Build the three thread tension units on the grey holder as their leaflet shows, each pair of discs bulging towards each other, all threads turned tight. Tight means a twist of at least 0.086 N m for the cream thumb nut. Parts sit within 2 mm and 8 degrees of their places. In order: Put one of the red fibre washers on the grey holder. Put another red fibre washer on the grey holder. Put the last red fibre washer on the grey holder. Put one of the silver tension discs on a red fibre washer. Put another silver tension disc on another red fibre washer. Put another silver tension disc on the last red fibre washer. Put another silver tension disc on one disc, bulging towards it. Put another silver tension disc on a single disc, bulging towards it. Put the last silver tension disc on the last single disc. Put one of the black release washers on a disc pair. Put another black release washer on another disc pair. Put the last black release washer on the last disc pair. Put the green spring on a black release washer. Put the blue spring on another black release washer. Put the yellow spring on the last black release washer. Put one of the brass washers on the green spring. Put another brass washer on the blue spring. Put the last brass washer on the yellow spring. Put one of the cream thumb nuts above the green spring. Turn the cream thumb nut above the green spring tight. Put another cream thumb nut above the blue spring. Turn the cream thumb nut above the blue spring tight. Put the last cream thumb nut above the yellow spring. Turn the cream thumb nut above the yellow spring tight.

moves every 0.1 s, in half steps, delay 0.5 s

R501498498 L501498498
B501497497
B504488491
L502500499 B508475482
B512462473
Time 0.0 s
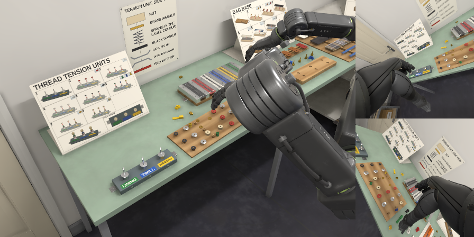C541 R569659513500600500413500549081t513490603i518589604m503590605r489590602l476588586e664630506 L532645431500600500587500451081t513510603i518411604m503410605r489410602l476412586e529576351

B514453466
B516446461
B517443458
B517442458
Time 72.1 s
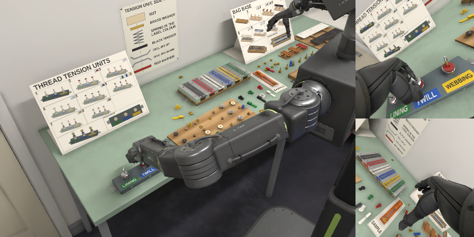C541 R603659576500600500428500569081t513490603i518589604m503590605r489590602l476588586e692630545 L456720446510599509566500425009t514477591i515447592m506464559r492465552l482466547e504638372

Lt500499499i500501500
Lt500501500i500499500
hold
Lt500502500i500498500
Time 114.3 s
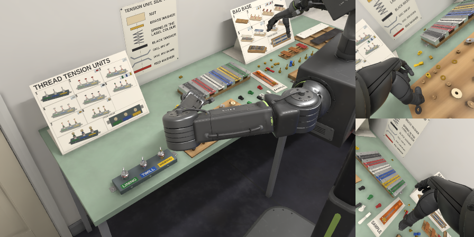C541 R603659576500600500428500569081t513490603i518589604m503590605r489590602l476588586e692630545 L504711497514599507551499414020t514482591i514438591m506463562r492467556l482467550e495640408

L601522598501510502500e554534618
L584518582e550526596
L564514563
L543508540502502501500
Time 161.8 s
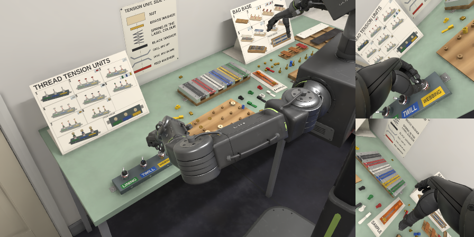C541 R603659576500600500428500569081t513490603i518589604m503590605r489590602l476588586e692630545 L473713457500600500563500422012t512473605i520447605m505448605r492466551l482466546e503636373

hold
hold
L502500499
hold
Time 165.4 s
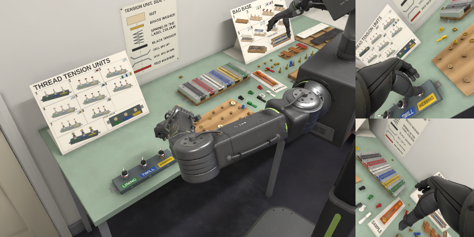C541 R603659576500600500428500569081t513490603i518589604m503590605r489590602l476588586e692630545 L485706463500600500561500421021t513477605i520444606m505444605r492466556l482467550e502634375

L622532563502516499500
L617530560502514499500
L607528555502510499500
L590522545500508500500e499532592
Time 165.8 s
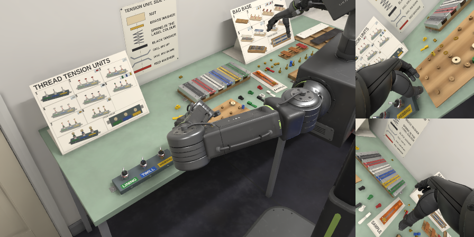C541 R603659576500600500428500569081t513490603i518589604m503590605r489590602l476588586e692630545 L503710474500600499555500417021t513477605i520444606m505444605r492466556l482467550e498637387

L569516532
L546510522
hold
hold
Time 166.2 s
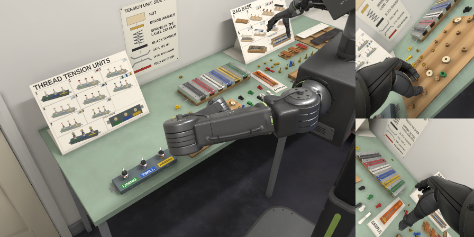C541 R603659576500600500428500569081t513490603i518589604m503590605r489590602l476588586e692630545 L521715484499600500549500413021t513477605i520444606m505444605r492466556l482467550e495643403

L504500499
hold
hold
hold
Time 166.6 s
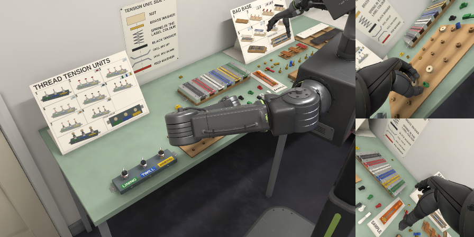C541 R603659576500600500428500569081t513490603i518589604m503590605r489590602l476588586e692629545 L530718489499600499547500412021t513477605i520444606m505444605r492466556l482467550e496646413

hold
L499500498
L497500497
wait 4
L501514498
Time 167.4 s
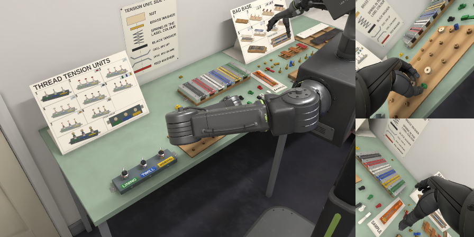C541 R603659576500600500428500569081t513490603i518589604m503590605r489590602l476588586e693629545 L530718489499600500547500412021t513477605i520444606m505444605r492466556l482467550e496647413

L499528498
L499540498
L499542498
L499532498
hold
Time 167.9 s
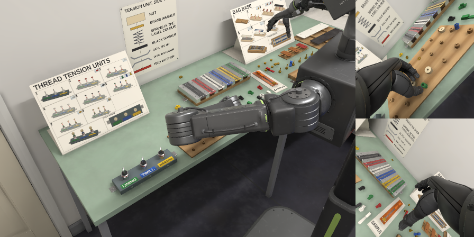C541 R603659576500600500428500569081t513490603i518589604m503590605r489590602l476588586e693629545 L530718489499600500547500412021t513477605i520444606m505444605r492466556l482467550e496647413

hold
Lt500496500i500504500m500503500
Lt500494500i500506500m500505500
Lt500494500i500506500m500505500
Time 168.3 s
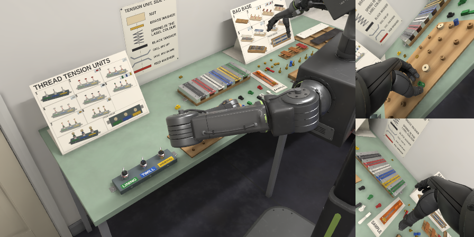C541 R603659576500600500428500569081t513490603i518589604m503590605r489590602l476588586e693629545 L530724489500600499547500412021t513477605i520444606m505444605r492466556l482467550e497651413

Lt500494500i500506500m500505500
Lt500494500i500506500m500505500
Lt500499500i500502500m500505500
Lt500496499i500503499m500501500
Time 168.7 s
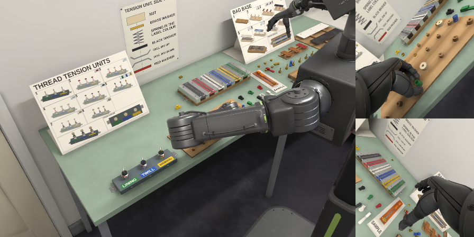C541 R603659576500600500428500569081t513490603i518589604m503590605r489590602l476588586e693629545 L530725489500600500547500412018t513476605i520446606m505446605r492466556l482467550e497651413

Lt501491497i499504498m500502498r500500499l500500499
Lt501490497i499505498r500500497l500500498
Lm500503498
Lm500504499l500500498
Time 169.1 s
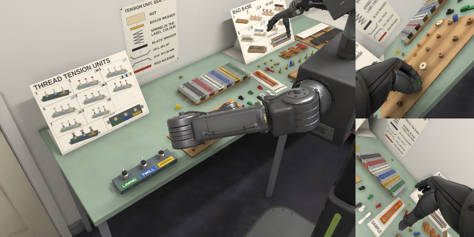C541 R603659576500600500428500569081t513490603i518589604m503590605r489590602l476588586e693629545 L530725489500600500547500412007t513471606i520452606m505451606r492466556l482467550e497651413

Lt500492498r500500498l500500498
Lr500500498
hold
hold
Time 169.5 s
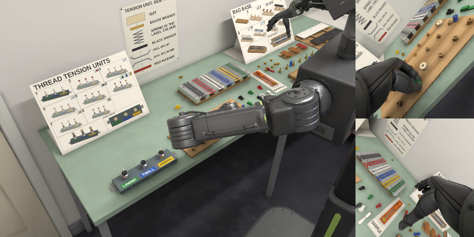C541 R603659576500600500428500569081t513490603i518589604m503590605r489590602l476588586e693629545 L529725489499600500547500412005t513469605i520452606m505451605r492466554l482467548e497651413

L501486498r500499499l500499499
L499470496
L492448494502498499500e491462490
L482434487502496499500e489452476
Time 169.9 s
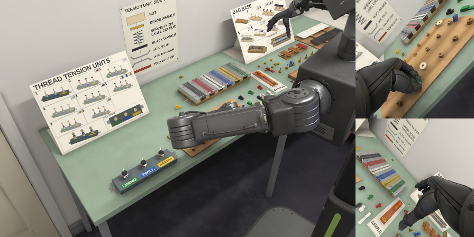C541 R603659576500600500428500569081t513490603i518589604m503590605r489590602l476588586e693629545 L530725489499600500547500412005t513470605i520452606m505452606r492466551l482467546e497651413

L459436472500492500500
L434448457500490500500
L406460441499488498500
L387466430500488500500
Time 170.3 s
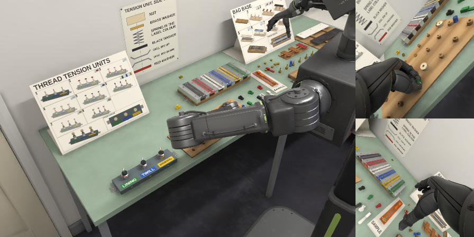C541 R603659576500600500428500569081t513490603i518589604m503590605r489590602l476588586e693629545 L529723489499600500547500412005t513470605i520452606m505452606r492465550l482466545e496649413

L376468423500488500500
L373468420500488500500e526462380
L371470418500488500500e533468389
L371470420500486500500e535474398
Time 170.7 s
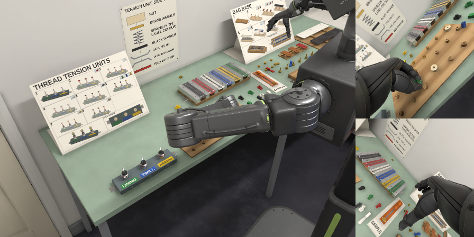C541 R603659576500600500428500569081t513490603i518589604m503590605r489590602l476588586e693630545 L523714485500600500550500413005t513470605i520452606m505452606r492465550l482466545e495642403

L371474418500486500500e537482410
L371478418500486500500e535488426
L369484419501486502500e532494439
L369488419501486502500e526496453
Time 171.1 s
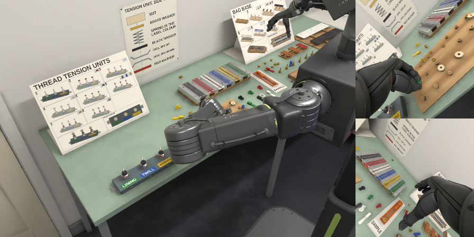C541 R603659576500600500428500569081t513490603i518589604m503590605r489590602l476588586e692630545 L504709473500600500555500417005t513470605i520452606m505452606r492465550l482466545e499636383

L368492417501486502500
L368494417501488502500
L368496417501490502500
L371498418501492502500
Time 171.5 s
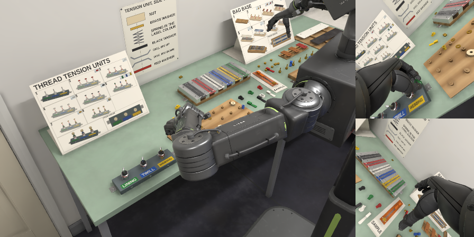C541 R603659576500600500428500569081t513490603i518589604m503590605r489590602l476588586e692630545 L484705461501600500561499421005t513470605i520452606m505452606r492465550l482466545e505634371

L379498424
L391498433501496502500
L419506450
L446514465
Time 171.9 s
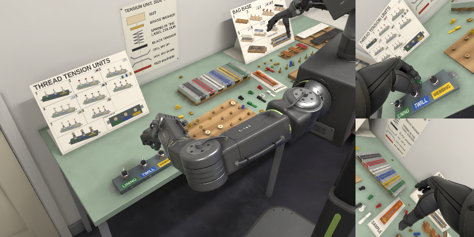C541 R603659576500600500428500569081t513490603i518589604m503590605r489590602l476588586e692629545 L464704448500600500566500425005t513470605i520452606m505452606r492465550l482466545e508634366

L472512481
hold
hold
L501500498
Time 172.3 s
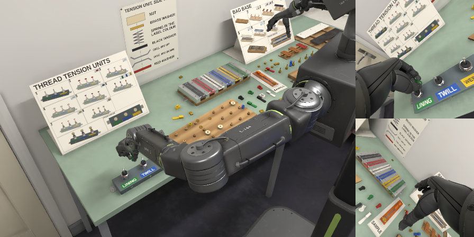C541 R603659576500600500428500569081t513490603i518589604m503590605r489590602l476588586e692629545 L445704437501600501568500427005t513470605i520452606m505452606r492465550l482466545e507634367

Lt501492497m500504498r499500499
hold
hold
hold
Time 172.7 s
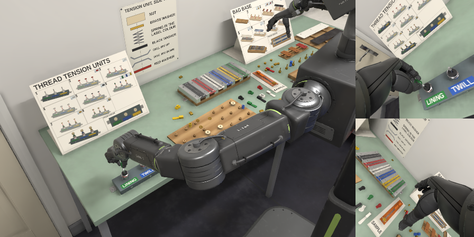C541 R603659576500600500428500569081t513490603i518589604m503590605r489590602l476588586e693629545 L440706433500600501569500427005t513470605i520452606m505452606r492465550l482466545e506634369

hold
L504498501
hold
hold
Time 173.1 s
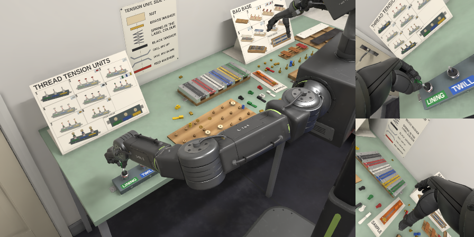C541 R603659576500600500428500569081t513490603i518589604m503590605r489590602l476588586e692629545 L440707433500600500569500427005t513470605i520452606m505452605r491465550l482466545e506634369

hold
hold
hold
L501502498
L501504498501500502500
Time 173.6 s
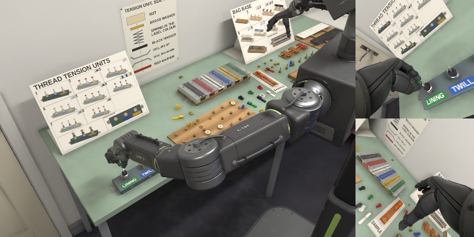C541 R603659576500600500428500569081t513490603i518589604m503590605r489590602l476588586e692629545 L441707433500600500569500427005t513470605i520452606m505452605r491465550l482466545e506634369

L501506498
L502506499
L502508499
L502510499
L502512499
L502512499
L501514498
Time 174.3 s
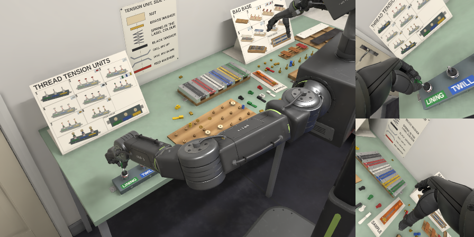C541 R603659576500600500428500569081t513490603i518589604m503590605r489590602l476588586e692629545 L440707433499600501569501427005t513470605i520452606m505452605r491465550l482466545e506635369

L501514498
L501514498
L502514499e491496511
L502514499e491494513
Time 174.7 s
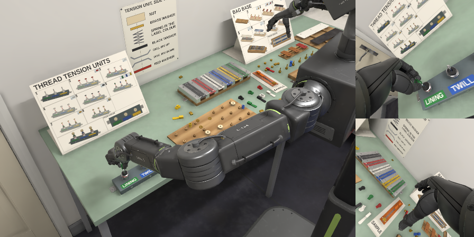C541 R603659576500600500428500569081t513490603i518589604m503590605r489590602l476588586e692629545 L440709433499600501569501427005t513470605i520452606m505452605r491465550l482466545e506635369

L502514501e496496509
L502512499
L502510499
hold
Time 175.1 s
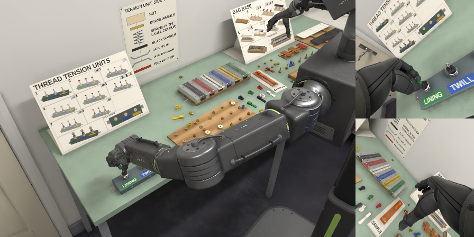C541 R603659576500600500428500569081t513490603i518589604m503590605r489590602l476588586e692629545 L440711433499600501569501427005t513470605i520452606m505452605r491465550l482466545e505635370

hold
hold
hold
Lt501494498i499503499
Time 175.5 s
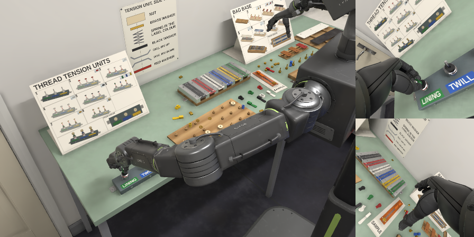C541 R603659576500600500428500569081t513490603i518589604m503590605r489590602l476588586e692630545 L440714433499600501569501427005t513470605i520452606m505452605r491465550l482466545e504635371

Lt500498500i500501500m500501500
Lt500501500i500499500m500499500
Lt500501500i500499500m500498500
Lt500502500i500498500m500498500
Lt500502500i500497500m500497500
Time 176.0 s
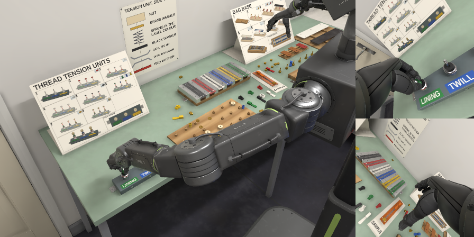C541 R603659576500600500428500569081t513490603i518589604m503590605r489590602l476588586e692630545 L440715433499600501569501427005t513470605i520452606m505452605r491465550l482466545e504635372

Lt500504500i500495500m500495500r500500501l500500501
Lm500497500r500501502
Lr500502503l500500502
Ll500500502
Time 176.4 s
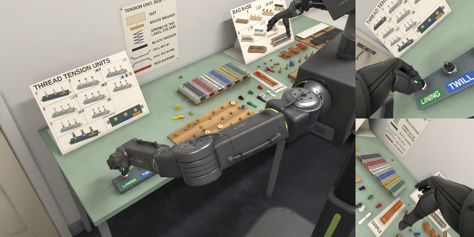C541 R603659576500600500428500569081t513490603i518589604m503590605r489590602l476588586e692630545 L440714433499600501569501427009t513472605i520451606m505451605r491465550l482466545e504635372

L502496499i500500499r500500502l500500502
L501484498r500500502
L504470501t500500499l500500501
L517450510
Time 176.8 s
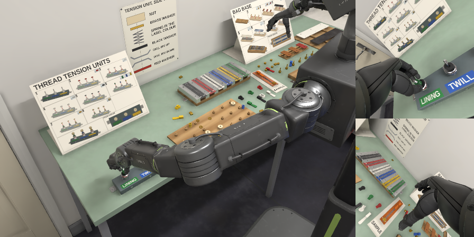C541 R603659576500600500428500569081t513490603i518589604m503590605r489590602l476588586e692630545 L440715433499600501569501427017t513475605i520446606m506446605r491466551l482466546e504635372

L534440526t500501500i500498501m500498500r500499501l501500501
L564448548500504500500i500498500
L590468568500510500500r500499501
L609484583500516500500t500501500l500501501
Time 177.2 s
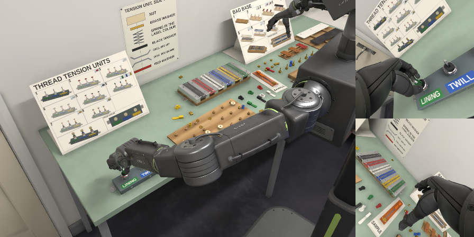C541 R603659576500600500428500569081t513490603i518589604m503590605r489590602l476588586e692630545 L440714433499600501569501427017t513476605i520446605m506447605r491467554l481466548e505635371

L618494591500522500500
L620498593500526500500
L623500594500528500500e478496533
L624502592499530498500e477494542
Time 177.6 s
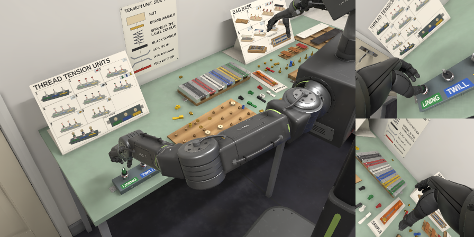C541 R603659576500600500428500569081t513490603i518589604m503590605r489590602l476588586e692630545 L446706438499600501568501427019t513476605i520444605m506445605r491466555l482466549e507634368

L624502592499530498500e473494551
L622506592499530498500e472498562
L622508592501528498500e469500573
L622512592502528499500
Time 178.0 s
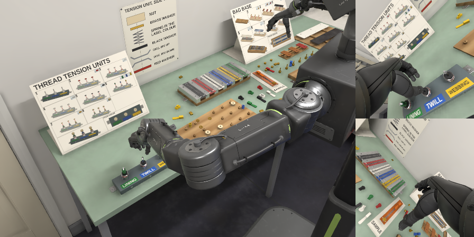C541 R603659576500600500428500569081t513490603i518589604m503590605r489590602l476588586e692630545 L463705452499600500560501420021t513477605i520444605m506445605r491466555l482467550e505634370

L621516590502528499500
L621516590502530499500
L621516590501530498500
L622516592499530498500
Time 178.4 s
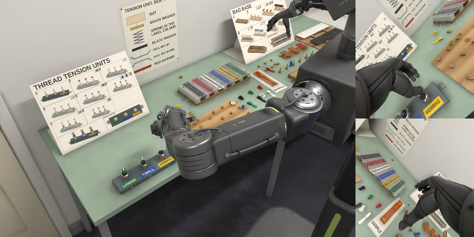C541 R603659576500600500428500569081t513490603i518589604m503590605r489590602l476588586e692630545 L482705467499600500547500411021t513477605i520444605m506445605r491466555l482467550e501633379

L622518592500530500500e487518622
L622518592500528500500
L621518590502528499500
L621516590501528498500
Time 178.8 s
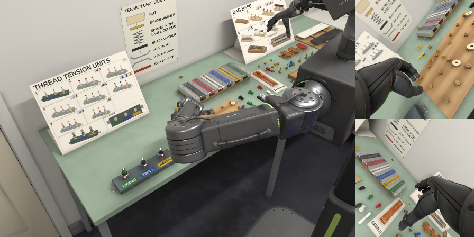C541 R603659576500600500428500569081t513490603i518589604m503590605r489590602l476588586e692630545 L500708481499600500533500405021t513477605i520444605m506445605r491466555l482467550e496635392

L621516590502530499500e522524629
L619516591502528499500e530522629
L619516591502528499500e541520630
L619516591502528499500
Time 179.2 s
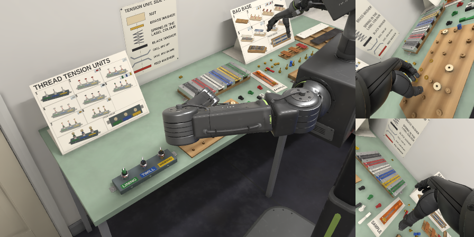C541 R603659576500600500428500569081t513490603i518589604m503590605r489590602l476588586e692630545 L518711496499600499518500402021t513477605i520444605m506445605r491466555l482467550e495638412

L619516589502528499500
L611514583502524499500
L600514573500520500500e564516600
L579510559
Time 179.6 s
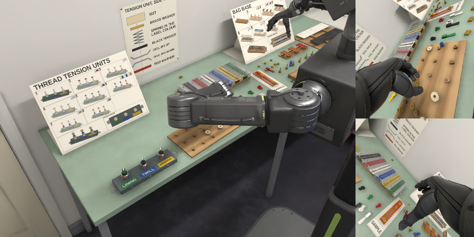C541 R603659576500600500428500569081t513490603i518589604m503590605r489590602l476588586e692630545 L536714511499600500502500400021t513477605i520444605m506445605r491466555l482467550e498642432

L558506542
L534504524
hold
hold
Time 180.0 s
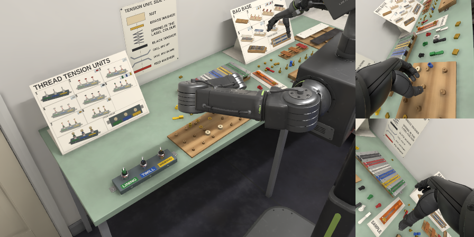C541 R603659576500600500428500569081t513490603i518589604m503590605r489590602l476588586e693629545 L554716525500600500488500401021t513477605i520444605m506445605r491466555l482467550e507645450

L500498500502500499500
L499498498
hold
hold
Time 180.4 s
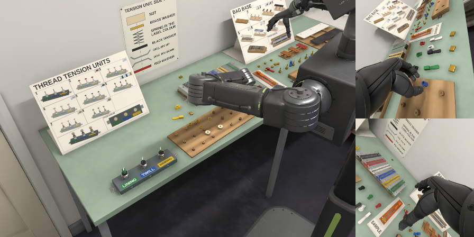C541 R603659576500600500428500569081t513490603i518589604m503590605r489590602l476588586e692630545 L563718532499600499484499401021t513477605i520444605m506445605r491466555l482467550e512647457

L499506498
L499514498
L499526498
L498534499
L497536497
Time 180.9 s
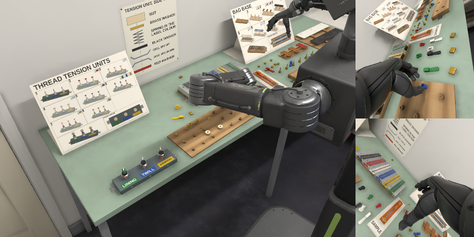C541 R603659576500600500428500569081t513490603i518589604m503590605r489590602l476588586e692630545 L563718532500600500484500401021t513477605i520444605m506445605r491466555l482467550e512647457

L499530496
L499520496
hold
hold
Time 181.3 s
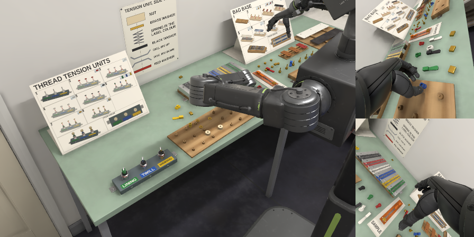C541 R603659576500600500428500569081t513490603i518589604m503590605r489590602l476588586e692630545 L563721533500600500484500401021t513477605i520444605m506445605r491466555l482467550e513649457

Lt500497500i500502501m500503500
Lt500494500i500504501m500506500
Li500505500
Lt500495500i500507500m500506500
